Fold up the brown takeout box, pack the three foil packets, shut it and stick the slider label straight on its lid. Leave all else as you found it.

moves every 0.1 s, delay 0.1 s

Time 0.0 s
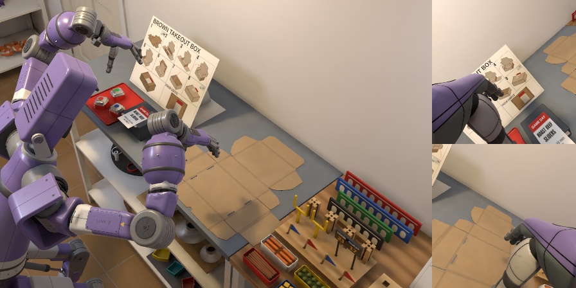C544 R490766512500600500587500549096t515488623i521606624m504606625r487607622e464753433 L425744603500600500413500450096t515512623i521394624m504394625r487393622e349740617

hold
R500498500 L500498500
R500493500e501498502 L499493500e507501502
R499486500e501494504 L499486499e511498502
R499480500e500488504 L500480500e511493501
R500476499500500500500e500485505 L500476500500500500500e512489499
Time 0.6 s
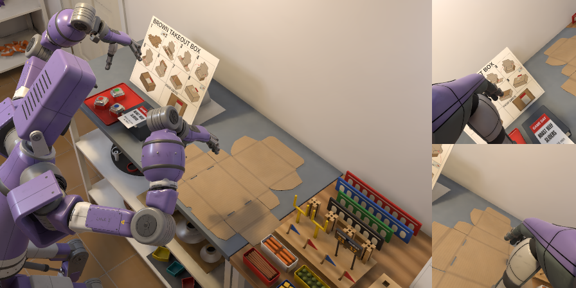C544 R489761512500600500587500549096t515488623i521606624m504606625r487607622e465750434 L425739603500600500413500450096t515512623i521394624m504394625r487393622e352739617

R500474500e500483504 L500474499e511487499
R500478500e499482503 L500478499e508485499
R500476500500500499500e498480502 L500477500501500500500e505483498
R500480500e498483501 L499481500e504485498
R499484500e499485501 L499484500e503488499
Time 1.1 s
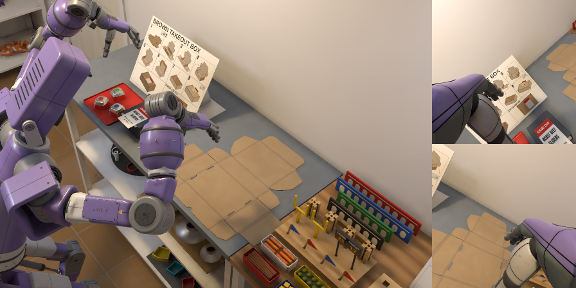C544 R489748512501600500587499549096t515488623i521606624m504606625r487607622e464741436 L425726602501600501413501451096t515512623i521394624m504394625r487393622e356730616

R500482500e498483500 L500482500e503486499
R500479500e498480501 L500479500e503483498
R500480500e498481500 L500480500e502484498
R500480500e497481500 L500480500e503484498
R500479500e497479500 L500479500e503483498
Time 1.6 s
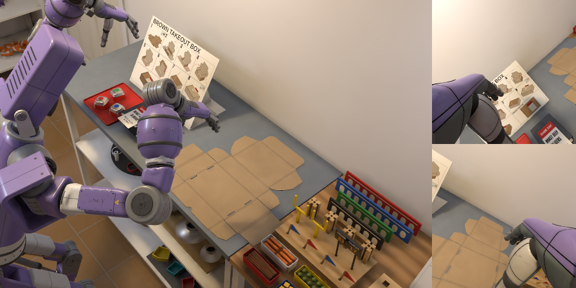C544 R489738512501600500587499550096t515488623i521606624m504606625r487607622e463731436 L425716602501600501413501451096t515512623i521394624m504394625r487393622e358722615

R500477500e496477500 L500477500500500499500e502481497
R500479500e496478499 L500479500e502482497
R500482500e496480499 L500481500500500500500e503483497
R500485500e495482499 L501484500e503486496
R501491501e495484498 L502491501500500501500e500489497
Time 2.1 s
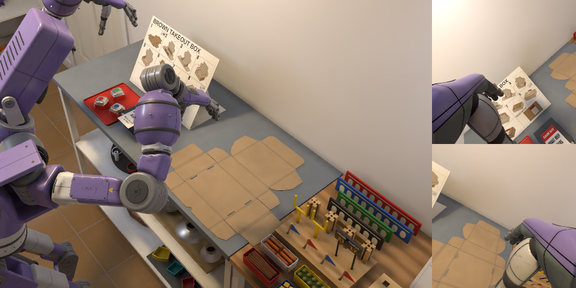C544 R489728512501600500587499550096t515488623i521606624m504606625r487607622e461721436 L424706602501600500413501451096t515512623i521394624m504394625r487393622e359714614

R502497501500500501500 L503498501
R501502501 L502502501
hold
L499497500500500500500
hold
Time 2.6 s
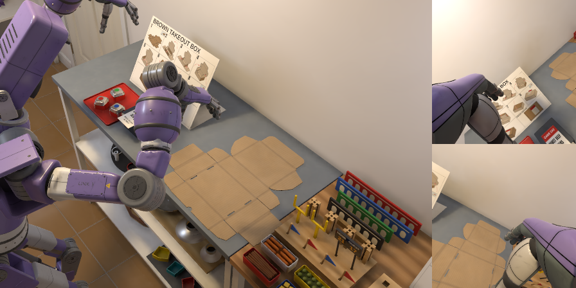C544 R490727512500600500587500549096t515488623i521606624m504606625r487607622e460718436 L426705603500600500413500451096t515512623i521394624m504394625r487393622e359712613

R500499500
B500499500
B501495502
L500499499 B502490503
B503486505
B504482506
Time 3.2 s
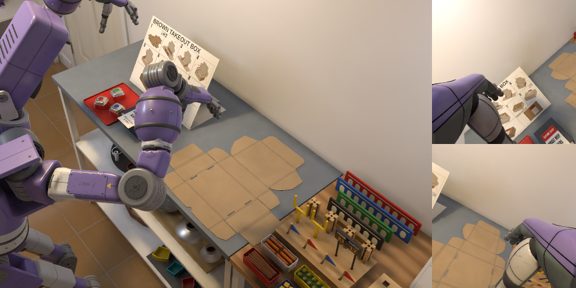C544 R491726512500600500587500550096t515488623i521606624m504606625r487607622e461718435 L426705602500600500413500450096t515512623i521394624m504394625r487393622e360712611

B505478507
B505474508
B506471510
B507468511
B507466511
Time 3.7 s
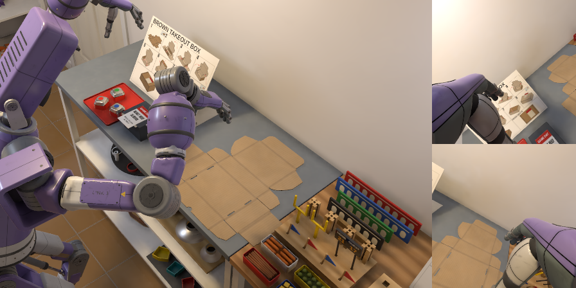C544 R500726505500600500585500553096t515488623i521606624m504606625r487607622e474717427 L432705594500600500415500447096t515512623i521394624m504394625r487393622e366712600

B507464511
B508463512
B508462513
B508462513
B508461513
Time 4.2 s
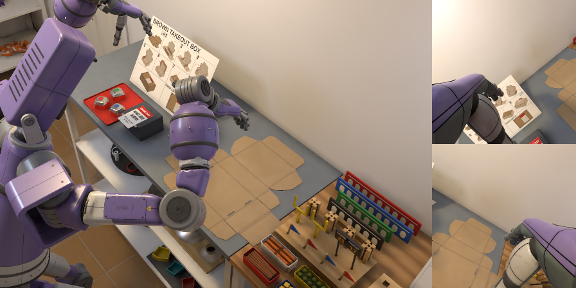C544 R511727498500600500583500556096t515488623i521606624m504606625r487607622e487717420 L440705583500600500417500444096t515512623i521394624m504394625r487393622e373712588

B508462512
B508463512
B507465512
B507468511
B506471509
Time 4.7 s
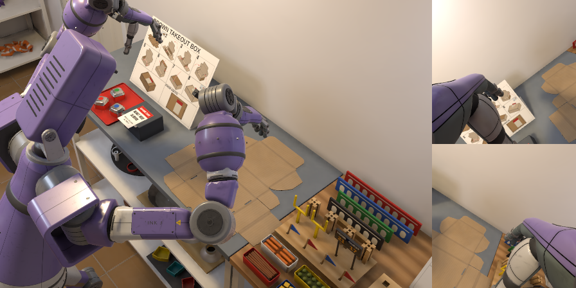C544 R526727490500600500580500560096t515488623i521606624m504606625r487607622e507717410 L450705571500600500420500440096t515512623i521394624m504394625r487393622e384712572

B506474509
B505478508
B504481506
B502485504
B502490503
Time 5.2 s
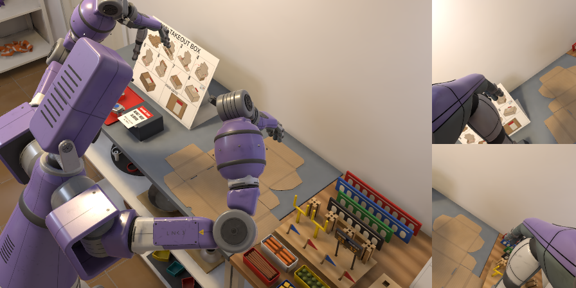C544 R533727486500600500578500562096t515488623i521606624m504606625r487607622e515717406 L456705565500600500422500438096t515512623i521394624m504394625r487393622e389712565

B501495502
hold
hold
hold
R500500499
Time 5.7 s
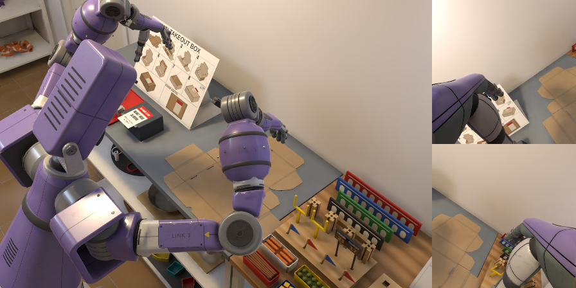C544 R535727485500600500578500563096t515488623i521606624m504606625r487607622e518717405 L457705564500600500422500437096t515512623i521394624m504394625r487393622e390712563

hold
hold
hold
hold
R499500501501500501500
R497501502502501503500
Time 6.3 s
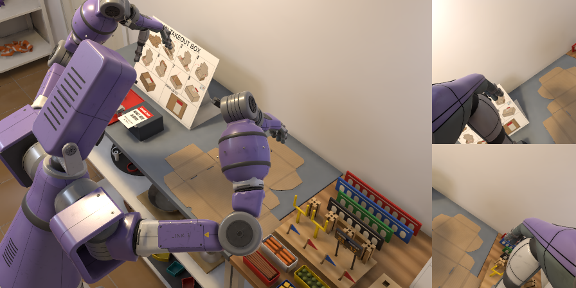C544 R535727484500600500578500563096t515488623i521606624m504606625r487607622e518717404 L457705564500600500422500437096t515512623i521394624m504394625r487393622e390712563

R494503504504502505500
R492503507506503507500e500501497
R490504508508503510500e500501496
R487503509509504513500e500502496
R484504511510506516500e499501494
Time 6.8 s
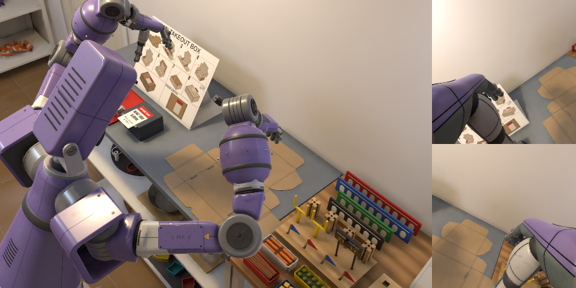C544 R530728488487599511580504559096t515488623i521606624m504606625r487607622e518718403 L457705564500600500422500437096t515512623i521394624m504394625r487393622e390712563

R481503512511507518500e499501494
R479502512512508521500e500504494
R476501513513509525500e500505493
R475496513513511529500e499503492
R475493512512512532500e499504492
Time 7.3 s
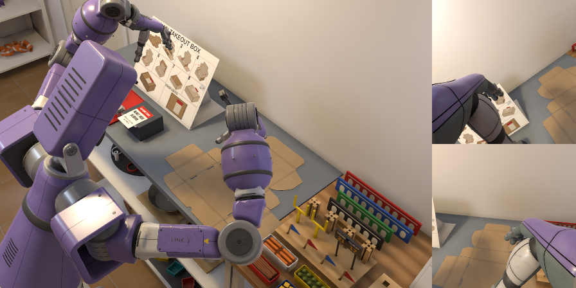C544 R517727497452578539583527549096t515488623i521606624m504606625r487607622e517720399 L457704564500600500422500437096t515512623i521394624m504394625r487393622e390712563

R474492512511514536500e499505491
R475488511510516540500e499506491
R477481511510517545500e498503489
R480477510508517549500e498504489
R485471509507517553500e498504489
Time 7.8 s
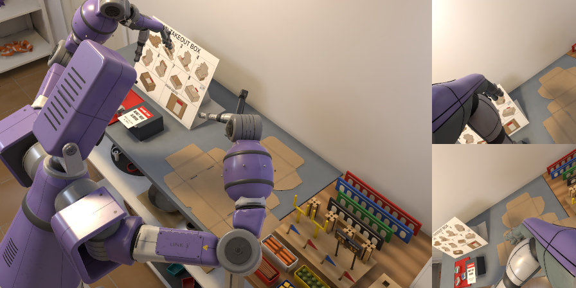C544 R504719503429527565561570538096t515488623i521606624m504606625r487607622e517722395 L457705564500600500422500437096t515512623i521394624m504394625r487393622e390712563

R491468507506517555500e498506490
R498464506504518561500e497504487
R506462504503516564500e497503489
R516465502502515568500e497504489
R525470500501514571500e497505489
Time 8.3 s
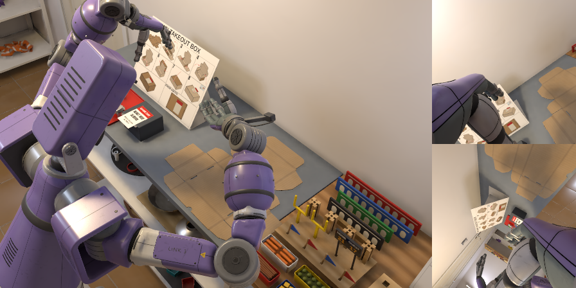C544 R505696508474451583467585540096t515488623i521606624m504606625r487607622e515724389 L457705564500600500422500437096t515512623i521394624m504394625r487393622e390712563

R532476497500512573500e497505489
R537485495500510575500e496503488
R541495493501509576500e496503488
R543504491502508576500e496504489
R545515489503508578500e496506489
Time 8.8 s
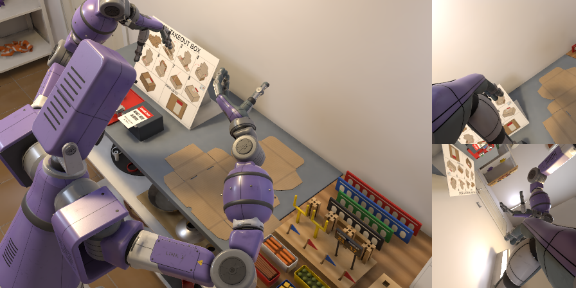C544 R526690505549467580415501553096t515488623i521606624m504606625r487607622e513725384 L457705564500600500422500437096t515512623i521394624m504394625r487393622e390711563

R546519487506510578500e496503490
R545524485508513575500e497502492
R542524484509516566500
R537520484508519554500
R531517485505520544500
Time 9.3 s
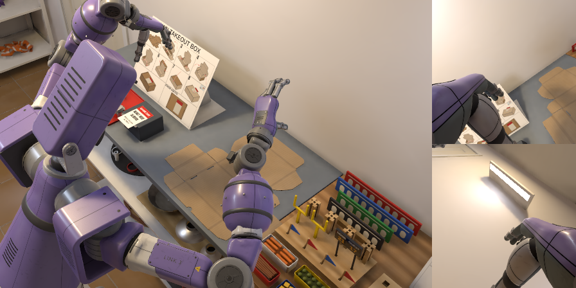C544 R550704496563539567492417556096t515488623i521606624m504606625r487607622e512727380 L457705564500600500422500437096t515512623i521394624m504394625r487393622e390712563

R526516485503521538500e504500510
R518517485500519532500e505503513
R510521486497517530500e505503513
R504525487493514527500e505502514
R499529491489511524500e506503518
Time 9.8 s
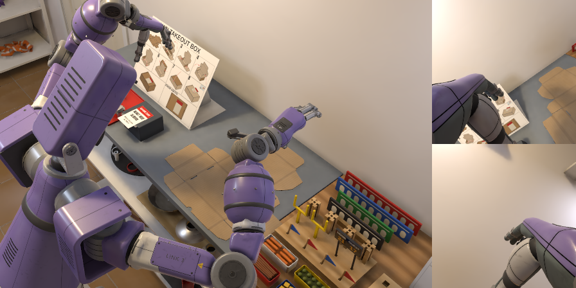C544 R559715488545575549562435544096t515488623i521606624m504606625r487607622e514728384 L457705564500600500422500437096t515512623i521394624m504394625r487393622e390712563

R496536497484508520500e507507524
R493542504479503515500e508512532
R491545509476497510500e506516534
R488547511475493508500e505519537
R487541511477491506500e502517534
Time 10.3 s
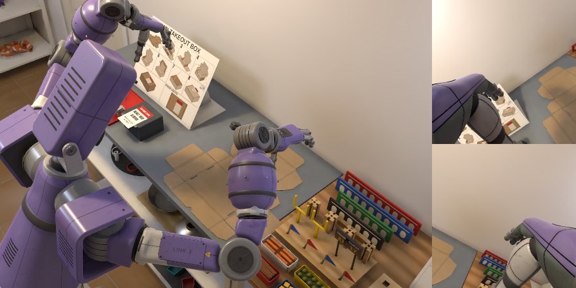C544 R555737487521596516579473556096t515488623i521606624m504606625r487607622e517733398 L457704564500600500422500437096t515512623i521394624m504394625r487393622e390712563

R486538509479491506500e500517531
R486532508482491506500e498516528
R486529506484491506500e498515523
R488523504487492505500e498512519
R489519503489493504500e497511516
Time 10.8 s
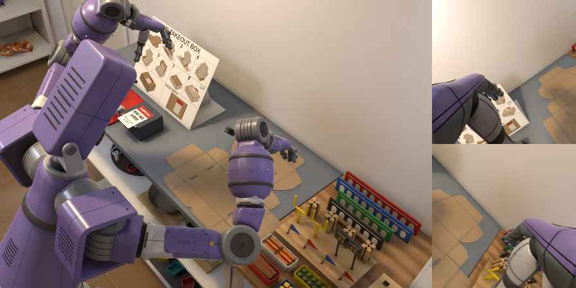C544 R547756490510598485569504572096t515488623i521606624m504606625r487607622e517741413 L457705564500600500422500437096t515512623i521394624m504394625r487393622e390712563

R491514502492495503500e497508512
R493510501495496503500e498505507
R496506501497498502500e499503504
hold
R500500500500500500500
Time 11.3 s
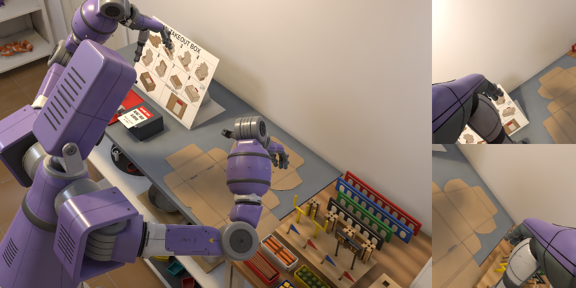C544 R543761491506597475563516576096t515488623i521606624m504606625r487607622e516745419 L457705564500600500422500437096t515512623i521394624m504394625r487393622e390712563

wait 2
Rm500499500
Ri498500500m500485500r500492501
Ri496500500m500453485r500462496
Ri495500500m501445465r502437471
Rm502457453r502446450
Ri498500500m502482464r503472453
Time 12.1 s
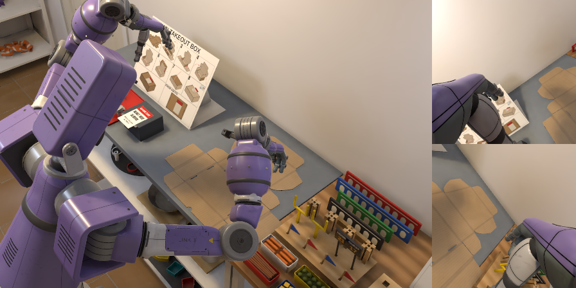C544 R543761491506597475563516576077t515488623i517605624m505554602r488554607e516745419 L457705564500600500422500437096t515512623i521394624m504394625r487393622e390712563

Rr501495472
Rm501499494r500500491
Rr500501496
R501503500t500505501i500495501r500500498 L502507500t500495501i500505501m500506500r500506500e495502501
R502507500t500511501i500489501 L506518501500501501500t500489501i500511501m500511500r500511500e488504502
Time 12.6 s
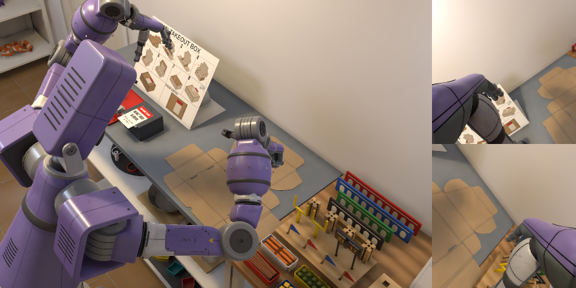C544 R543761491506597475563516576072t515488623i516605624m506544575r490540568e516745419 L457705564500600500422500437096t515512623i521394624m504394625r487393622e390712563

R502512499t500512501i500489501 L510530502499502501500t500489501i500512501m500512500r500512500e485504502
R503515499t500511500i499488496 L513540503498503501500t500488500i500512500m500512500r500512500e482505502
R504519499t500510494i500487487 L514546503498503502500t500488500i500511500m500512500r500512500e486513503
R504521499t500512487i501486483 L514549503499503502500t500488500i500511500m500512500r500512500e494519503
R504522499t500512483i501489487 L515548502499503502500t500495500i500502500m500501500r500506500e498522503
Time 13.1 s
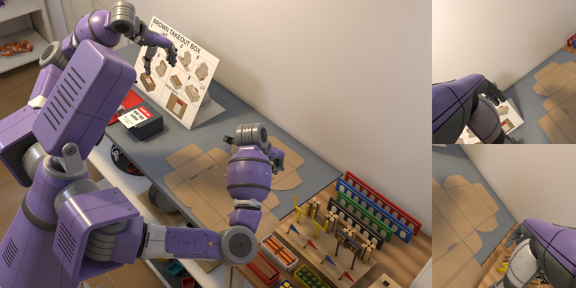C544 R545769490506597475563516576042t515506622i515583617m507544574r490540566e515750416 L463724565497600498419496441066t515494624i521414626m504413625r488413622e383717565

R505523499t500509487i500497494 L516549502499503502500t501485499i500508500m500504500r500505500e500520502
R505526498t500505493i500498498 L516550503498503502500t500497500i500503500m500503500e503522501
R506523498t499500500i500498499 L516548503498503501500t500492500i500506500e503524501
R505525498t500505499i501492498m500500498r500500498 L515549503499503501500t499504500i500499500
R505526498t500503499i500498500m499500500r500500499 L515549502499503502500i500499500m500501500
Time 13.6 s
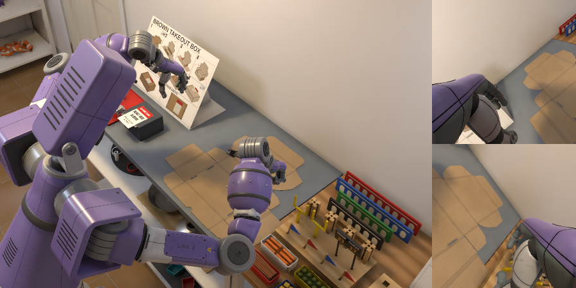C544 R547780489506597475563516576028t516517607i516576607m507544574r490540566e514753414 L471747566494600496417493445049t516484624i521421626m504419625r488419622e384726565

R505523499t501501499i500501501r500500501 L516548502499504502500
R505524499m500500501r500500501 L516549503499503501500
R505524499 L515549503499503501500
R504523499i500501500 L515548503499503502500
R504521499 L515549503499503502500
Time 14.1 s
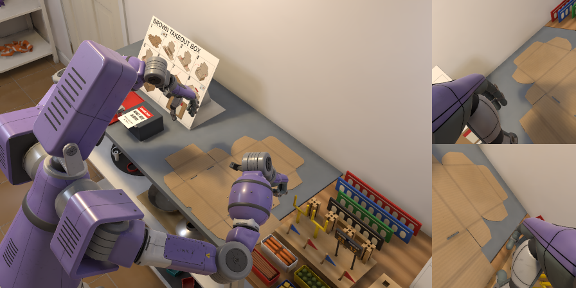C544 R550795489506597475563516576026t516518606i517575608m506544574r490540566e512760412 L479776567489599494414488451052t515487624i521420626m504419625r488419622e390740564

R504519499 L515547502499503501500e512516495
R504516499 L514544502499503501500
R503514498 L511536502499502501500
R502510499 L507524501
L503511500500501500500
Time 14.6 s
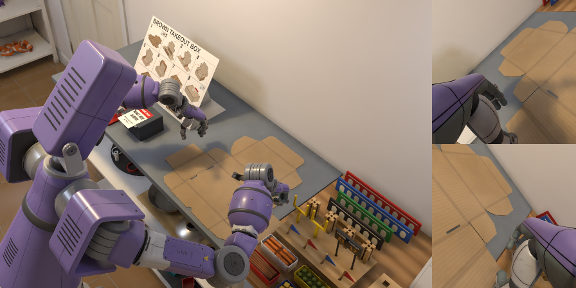C544 R552803488506597475563516576026t516518606i516575608m506544574r490540566e511762411 L486797568486599493412484456052t515487624i521420626m504419625r488419622e396747561

L501502500
L500500500
hold
R501507501 L500507501
R502519502 L502519502
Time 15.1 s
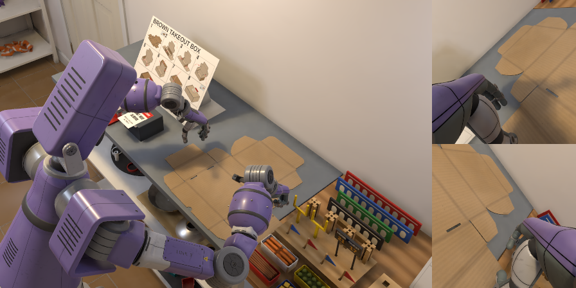C544 R552804488506597475563516576026t516518606i516575608m506544574r490540566e510763411 L487800568486599493411484456052t515487624i521420626m504419625r488419622e396748561

R502527503 L502526503
R502525503 L502524502
R499518500 L499518500
R494511495 L494512495
R486506490 L486506490
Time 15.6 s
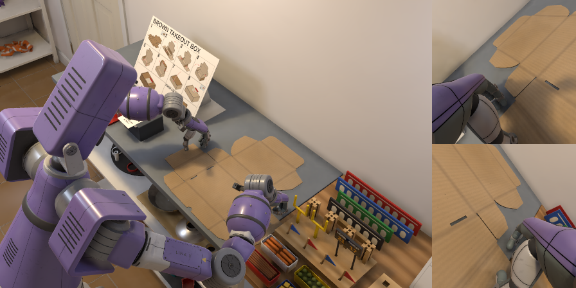C544 R552815489506597475563516576026t516518606i516575608m506544574r490540566e508767412 L487811569486599493411484456053t515487624i521420626m504419625r488419622e397753559

R477503486 L477502486
R469500482e497502474 L468501482e469496505
R464500480e496501472 L463501480
R461500479e495501472 L461501479i500502500
R461501479 L461501479
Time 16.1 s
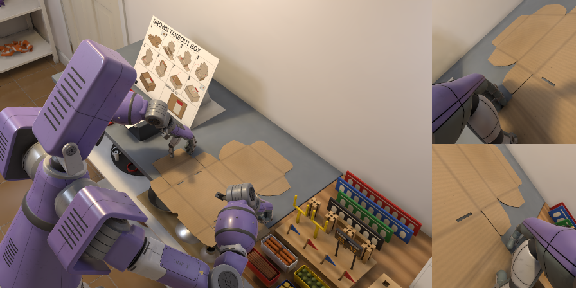C544 R537816480507597475563515576026t516518606i516575608m506544574r490540566e506768401 L472812560487599493411485456053t515487624i521419626m504419625r488419622e384752561

R464501480 L463501480
R467500482 L466501481
R477495488 L476494487
R494486498 L493482496
R505482505501497501500 L506477497499505500500
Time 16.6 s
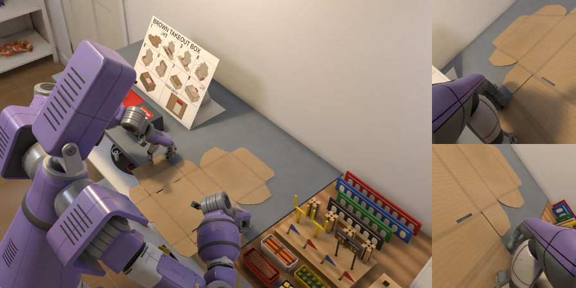C544 R521815472507597475563515576026t516518606i516575608m506544574r490540566e503769390 L456810552487599493411485456052t515487624i521420626m504419625r488419622e368750561

R507484509503492501500 L512484489499512498500
R505491508504489502500 L513493481498516497500i500499500
R503495507504487502500 L513497478498517497500
R502499507505486502500 L513498478498518497500
R502500507506486502500 L513499477498519497500e510500501
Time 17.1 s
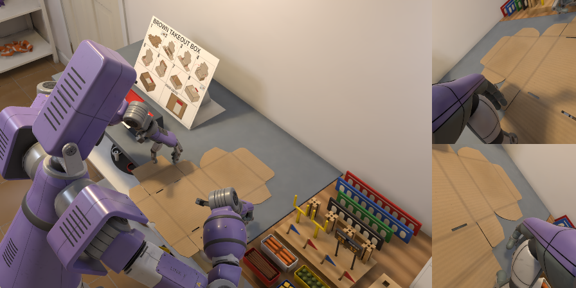C544 R524809477508598484546511588026t516518606i516575608m506544574r490540566e505765388 L463804543489599494402488483053t515487624i521420626m504419625r488419622e372749562

R502501506506486503500 L513499478498518496500
R502500507506486503500 L513499478498518496500
R502501507505486502500 L512500478498518497500
R502500507505486502500 L513500478498518497500
R502500507505486503500 L513499477498518496500
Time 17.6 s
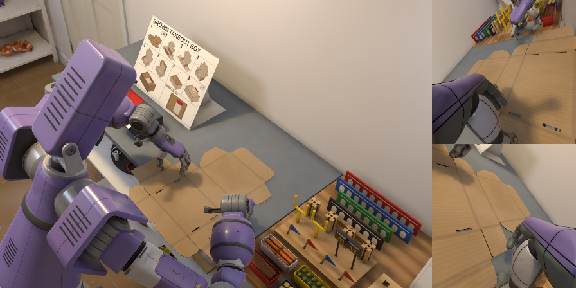C544 R525809481506600495521503598026t516518606i516575608m506544574r490540566e505763386 L470804531493600493402494517053t515487624i521420626m504419625r488419622e379751562

R502500507505486503500 L513499478498518496500
R502500507506486502500 L513499478498518497500
R502500507506486502500 L513499477498518497500
R503500507506486502500 L512499478498518497500
R502500507506486502500 L513500478498518496500
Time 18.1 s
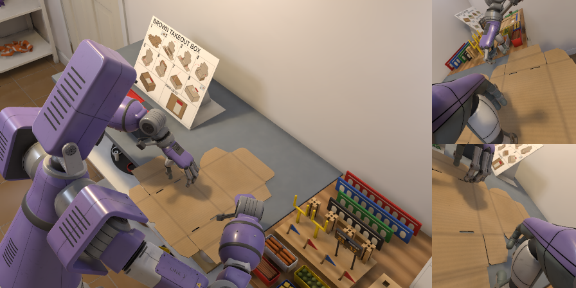C544 R526809484503600505498495600026t516518606i516575608m506544574r490540566e505763387 L476803520496600492411500545053t515487624i521420626m504419625r488419622e386753561

R502500508505486502500 L511505481498515497500e519504496
R503501507505486502500 L508514485498511498500
R502501507505487502500 L505520492499507499500
R501502506504489502500 L502521496
R500506505503492501500 L500518499
